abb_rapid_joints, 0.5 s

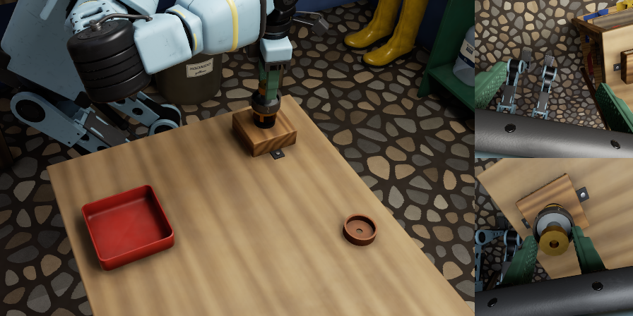R joints -4 112 51 120 -68 92 -148, 414 -351 135, 0 0 -100, 24 -97 0, 43. L joints 154 -1 -83 76 -60 102 -98, 425 -76 262, 0 0 -100, 0 -100 0, 110. Torso joints 322. Camera 379 -1176 782, -2 70 -72, 100 4 2
T_ROB_R: MoveAbsJ [-3.7,112.2,51.2,120.0,-68.4,91.9,-147.9], vmax, fine, tool0;
T_ROB_R: g_MoveTo 43.3;
T_ROB_L: MoveAbsJ [154.0,-1.2,-83.4,76.0,-60.3,102.1,-97.7], vmax, fine, tool0;
T_ROB_L: g_MoveTo 110.0;
Set_torso [322.5];

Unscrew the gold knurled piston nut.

T_ROB_R: MoveAbsJ [0.1,113.6,46.4,119.9,-67.2,90.1,-93.3], vmax, fine, tool0;
T_ROB_L: MoveAbsJ [154.1,-1.3,-83.4,75.9,-60.3,102.2,-97.7], vmax, fine, tool0;
